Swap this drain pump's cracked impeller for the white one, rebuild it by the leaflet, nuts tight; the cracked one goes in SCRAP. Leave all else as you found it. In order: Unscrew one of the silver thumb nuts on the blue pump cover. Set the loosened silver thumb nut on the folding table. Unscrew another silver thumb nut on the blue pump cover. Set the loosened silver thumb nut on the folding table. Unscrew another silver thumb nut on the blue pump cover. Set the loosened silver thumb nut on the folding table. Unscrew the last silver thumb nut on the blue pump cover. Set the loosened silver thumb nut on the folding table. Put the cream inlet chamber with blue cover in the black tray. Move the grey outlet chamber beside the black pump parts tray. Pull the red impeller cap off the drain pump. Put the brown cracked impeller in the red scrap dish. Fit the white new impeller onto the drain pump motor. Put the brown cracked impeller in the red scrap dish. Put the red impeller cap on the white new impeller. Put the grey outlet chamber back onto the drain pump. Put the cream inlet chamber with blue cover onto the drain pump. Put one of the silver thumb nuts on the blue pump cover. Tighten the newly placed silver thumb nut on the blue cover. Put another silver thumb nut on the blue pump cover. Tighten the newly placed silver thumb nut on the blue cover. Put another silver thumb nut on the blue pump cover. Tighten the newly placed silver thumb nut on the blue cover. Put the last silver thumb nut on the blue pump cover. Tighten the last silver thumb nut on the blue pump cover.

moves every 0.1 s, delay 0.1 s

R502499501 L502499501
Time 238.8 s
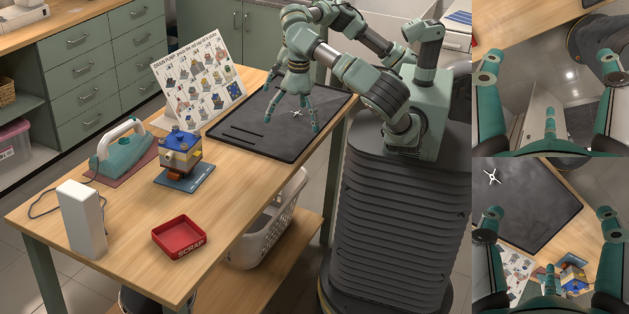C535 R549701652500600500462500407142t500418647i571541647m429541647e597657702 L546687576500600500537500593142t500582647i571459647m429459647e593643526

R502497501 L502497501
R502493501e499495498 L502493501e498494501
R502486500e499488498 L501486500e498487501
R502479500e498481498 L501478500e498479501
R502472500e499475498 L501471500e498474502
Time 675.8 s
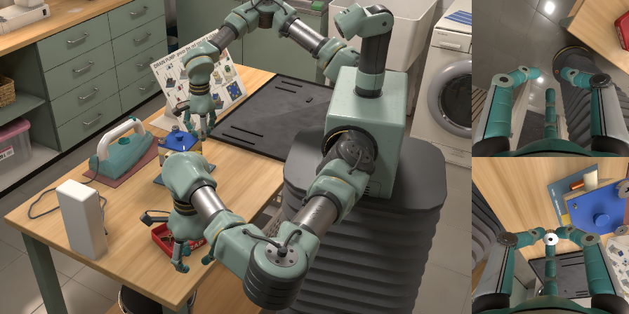C535 R475711591500600500468500595019t500483646i515509646m484509646e527627634 L479705453500600500452500587037t500527646i523487646m477487646e519655396

R469498506501433501500
R472499505501439501500
R479501505501452501500
R485505503500465501500
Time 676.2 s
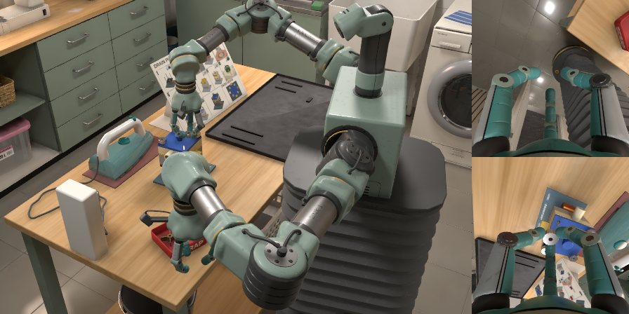C535 R465711592500600500414500552019t500483646i515509646m484509646e523630629 L479705453500600500452500587037t500527646i523487646m477487646e519655396

R492509503500479500500
R496511502500489500500t500510496i487492493m514493493
R499509501t500509497i488493494m513494494
Rt500509496
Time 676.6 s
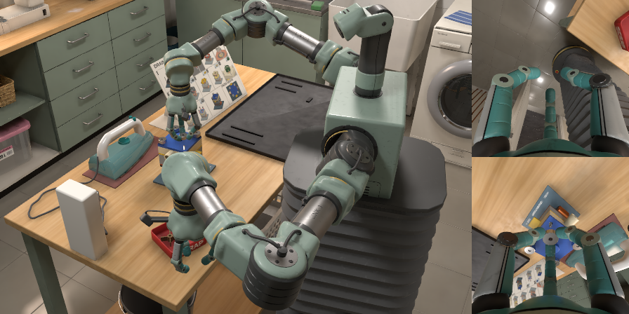C535 R462713593500600500405500530020t500482646i515509646m484509646e521632628 L479705453500600500452500587037t500527646i523487646m477487646e519655396

hold
hold
hold
R502499501
R502501500
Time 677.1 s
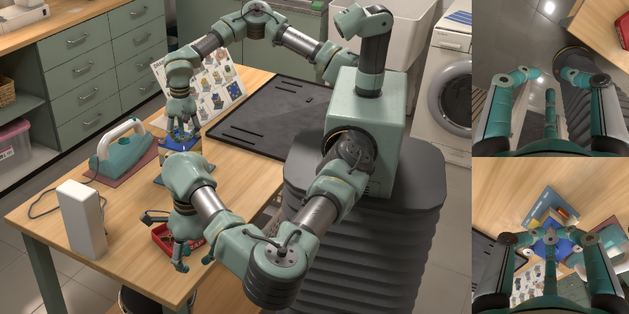C535 R462715593500600500404500529020t500482646i516509646m484510646e520633627 L479705453500600500452500587037t500527646i523487646m477487646e519655396

R502503500
R502504499m512492494
R502504499
R503504499
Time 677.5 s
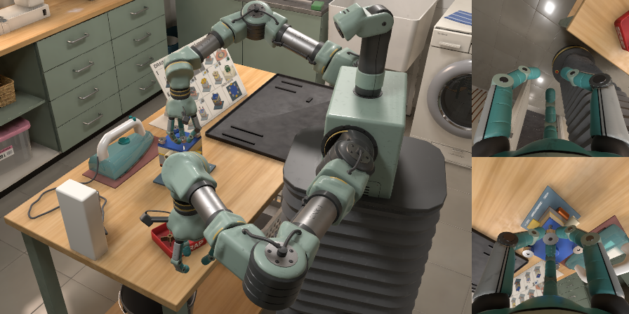C535 R462716593500600500404500529020t500482646i515509646m484509646e520634627 L479705453500600500452500587037t500527646i523487646m477487646e519655396

R503504499
R503505500
R502505501
R502505501500499500500
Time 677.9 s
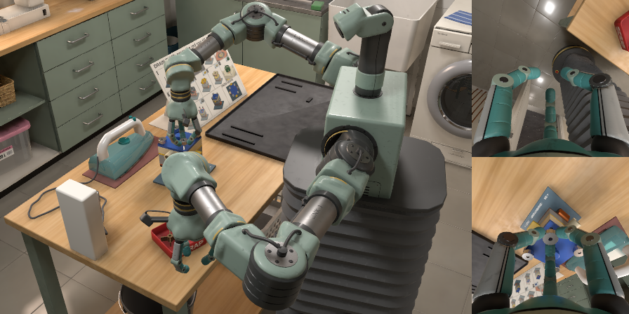C535 R462718592500600500404500529020t500482646i515509646m484509646e520635627 L479705453500600500452500587037t500527646i523487646m477487646e519655396

R501505501
R501505501
R501505500
R502505500
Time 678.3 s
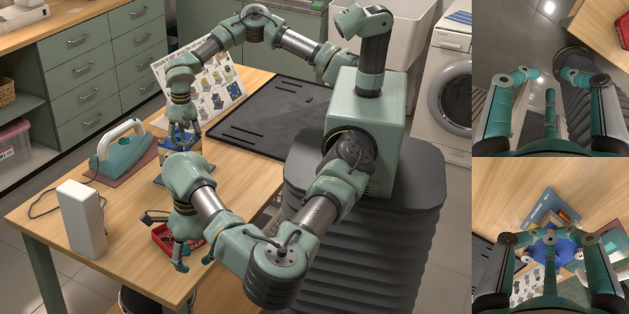C535 R462720592500600500404500528020t500482646i515509646m484509646e519636628 L479705453500600500452500587037t500527646i523487646m477487646e519655396

R502504500
R502503501
hold
Rm513494493
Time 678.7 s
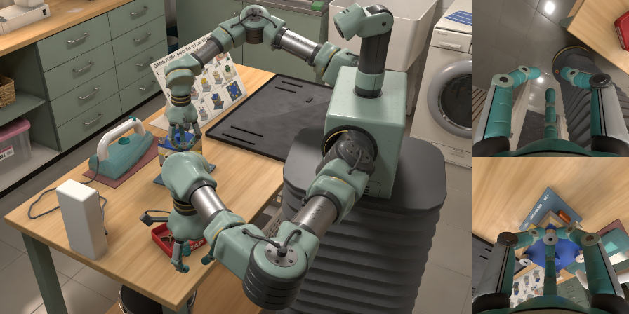C535 R462721592500600500404500528020t500482646i515509646m484509646e519637628 L479705453500600500452500587037t500527646i523487646m477487646e519655396

hold
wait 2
R501499501500512500500e499499497
R501499501500525500500
R501499501500545500500
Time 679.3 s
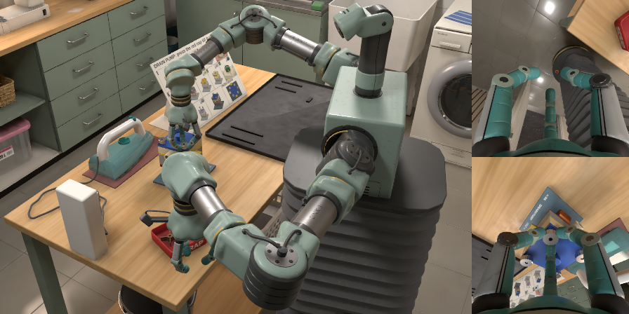C535 R462721592500600500406500533020t500482646i516509646m484510646e519637628 L479705453500600500452500587037t500527646i523487646m477487646e519655396

R501499501499560501500t500508497i488494494m511493495
R500499501499571501500
R500499501499576501500t500509496m512493494
R500499501500578500500t500510495i486493493m513493493
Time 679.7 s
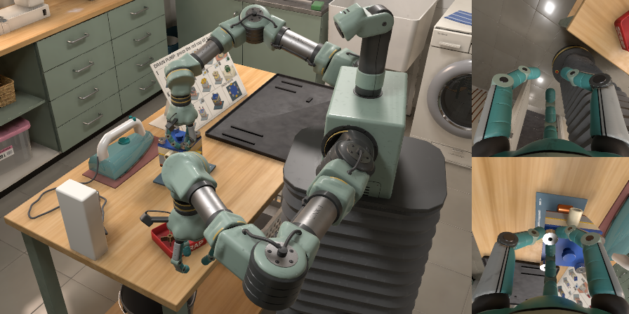C535 R462721593499600500442500581020t500482646i516509646m484509646e519637627 L479705453500600500452500587037t500527646i523487646m477487646e519655396

R500499502500578500500t500512495i485493492m515492492
R500499502500578500500t500512494i484492491m516491491e497500496
R500499502500578500500
R500499503500579500500i485492492
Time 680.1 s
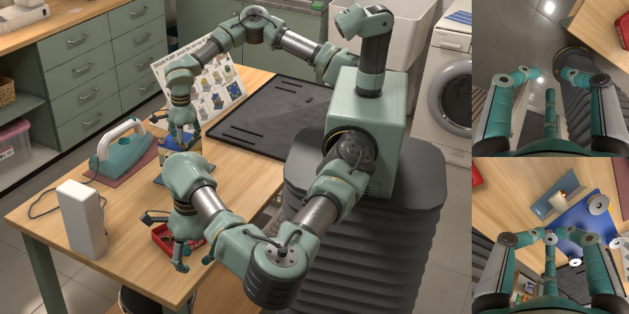C535 R462721593500600500520500598020t500482646i515509646m484509646e519637627 L479705453500600500452500587037t500527646i523487646m477487646e519655396

R500499503500579501500
R500499503500579501500
R500499503500578501500
R501499504500578501500e499499498
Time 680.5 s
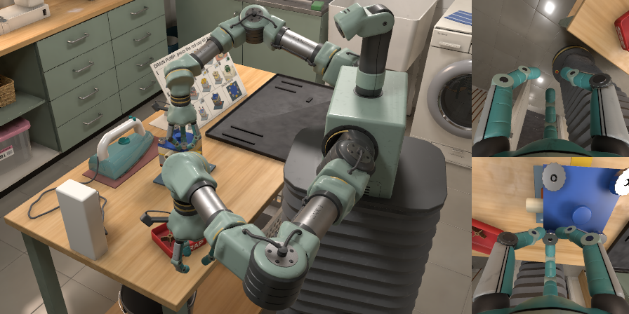C535 R462721593500600500586500551020t500483646i515509646m484509646e519637627 L479705453500600500452500587037t500527646i523487646m477487646e519654396

R501499504500579500500e500499498
R501499504500579500500e500499498
R502499504500579500500e499500498
R502499503500579501500e500499499
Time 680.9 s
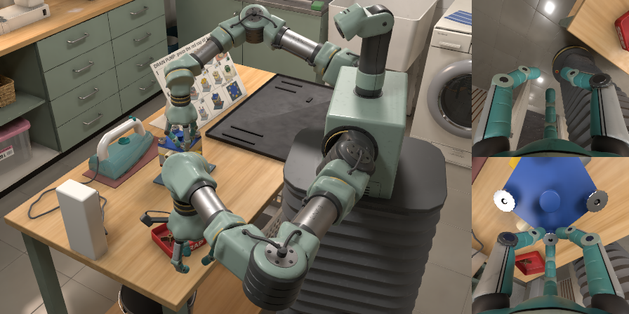C535 R462722593500600500596500472020t500483646i514510646m483510646e519636627 L479705453500600500452500587037t500527646i523487646m477487646e519655396

R502499503500579501500
R503499503500579500500
R503499503500579500500
R503499502500579500500
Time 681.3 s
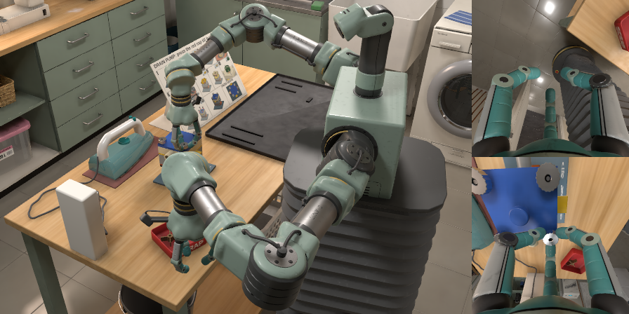C535 R462722593499600500544500410020t500483645i515510646m484510646e519636627 L479705453500600500452500587037t500527646i523487646m477487646e519654396

R503499502500579500500
R503499502500579500500
R503499502499577500500
R503499501499567500500t499510496e498498496
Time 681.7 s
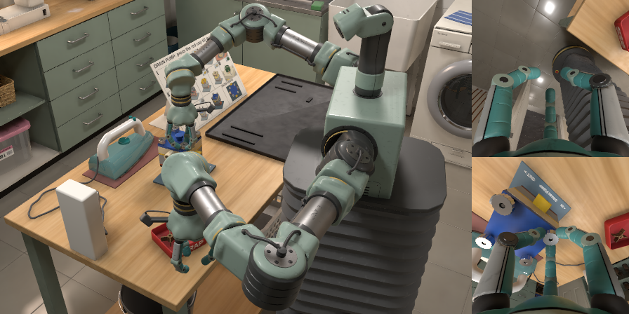C535 R462722593499600500463500407020t500483645i515510646m484510646e519636627 L479705453500600500452500587037t500527646i523487646m477487646e519655396

R502499501500554500500t499507497i488493494m512492494
R502499501500534500500t500502499i496498498m504497498
Rt500499500i500501500m499500500
R502499501500507500500t500498500i501501500m498501500
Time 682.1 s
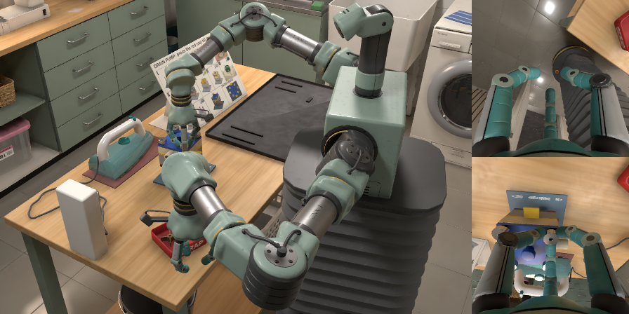C535 R462722593499600500420499440021t500482646i517510647m484510646e519635626 L479705453500600500452500587037t500527646i523487646m477487646e519655396

R502499501500501500500t500497500i502502500m497501500
R501499501500490500500t500496500i502502500m497502500
R500499501500475500500t500497500m498501500
R500499501500455500500
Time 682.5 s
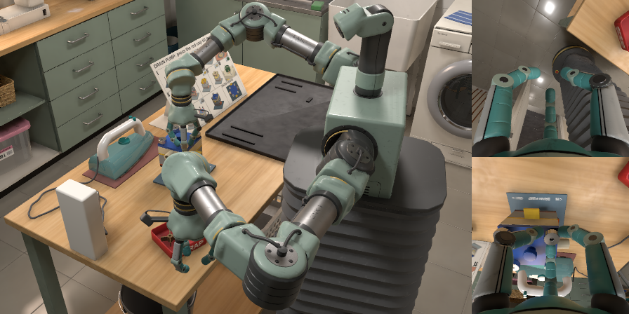C535 R463722593499600500420500439028t500479646i519512647m481512646e519635626 L479705453500600500452500587037t500527646i523487646m477487646e519655396

R501499501500438500500t500499500i502500500m499500500
R501499501500427500500t500498500
R501499501501421500500
R501499501501419501500t500498501
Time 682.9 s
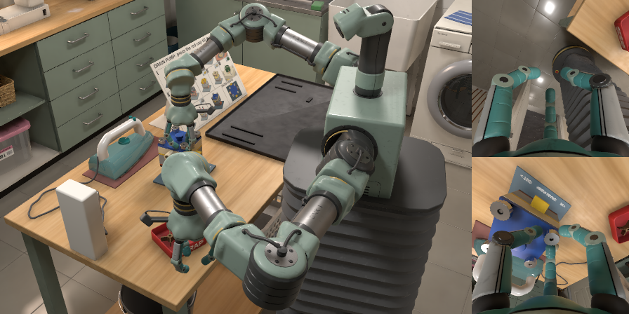C535 R462722593500600500471500404031t500477646i521512647m480512646e519635627 L479705453500600500452500587037t500527646i523487646m477487646e519655396

R502499500500418501500
R502499500500418500500
R502499501500418500500m499500500
R502498501501418500500
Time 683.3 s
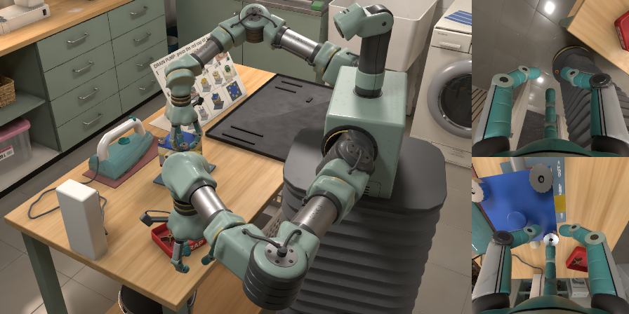C535 R462722593499600500554500416032t500475647i521512647m479512646e519636627 L479705453500600500452500587037t500527646i523487646m477487646e519655396

R502498501501419500500
R501498501501418500500
R501499500500418500500
R501499500500418500500
